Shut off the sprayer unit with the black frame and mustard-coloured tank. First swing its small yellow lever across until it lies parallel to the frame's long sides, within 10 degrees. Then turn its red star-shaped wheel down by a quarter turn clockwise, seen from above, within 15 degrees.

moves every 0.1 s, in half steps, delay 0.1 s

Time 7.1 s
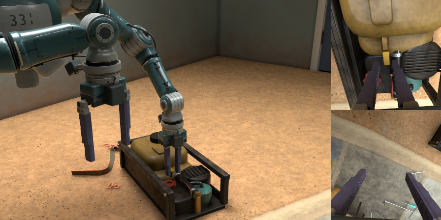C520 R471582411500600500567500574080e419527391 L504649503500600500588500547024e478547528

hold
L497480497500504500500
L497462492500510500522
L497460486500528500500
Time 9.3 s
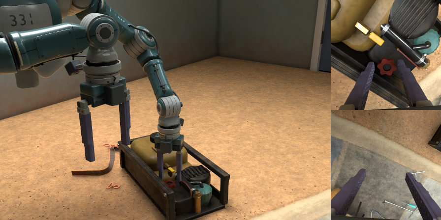C520 R471582411500600500567500574080e419527391 L501650493500600500595500468046e479548523

L501514498
hold
hold
hold
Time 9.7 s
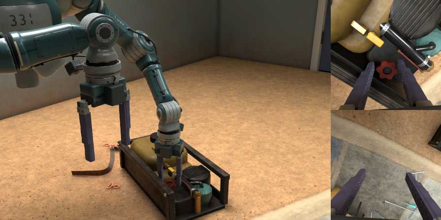C520 R471582411500600500567500574080e419527391 L501652493500600500595500468046e479550521

L500500500500500500488
hold
L500502500
hold
hold
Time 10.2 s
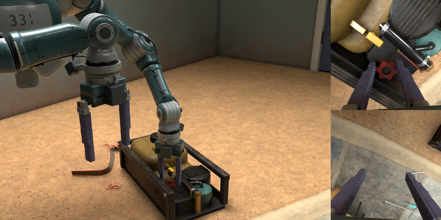C520 R471582411500600500567500574080e419527391 L502652493500600500595500468041e479550521

hold
L497502501500500500492
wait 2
L499502502500514500500
L500502500500528500500
L502502501500540500500
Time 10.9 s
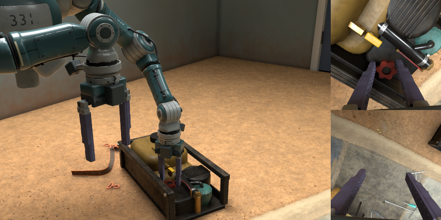C520 R471582411500600500567500574080e419527391 L502652493500600500593500462041e479550521

L503502499500550500500
L503502499500556500500
L503502499502558501500
L503502499502558501500
